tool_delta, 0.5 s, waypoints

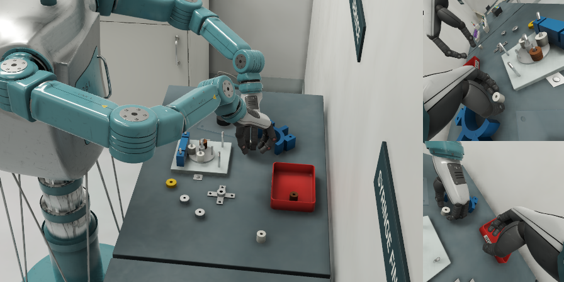R 109 955 1224, 0 100 0, 96 0 26, 28, tips 15 25 124, 24 68 125, 7 68 125. L 104 1040 1364, 0 100 0, -14 0 99, 31, tips 15 -24 124, 23 -70 125, 7 -70 125. Base. Camera 1062, 0 61 80, 100 0 0

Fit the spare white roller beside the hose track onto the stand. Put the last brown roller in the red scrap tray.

R641407514501501520499t500499500i500500500m500500500 L500500500t500500500i500500500m500500501
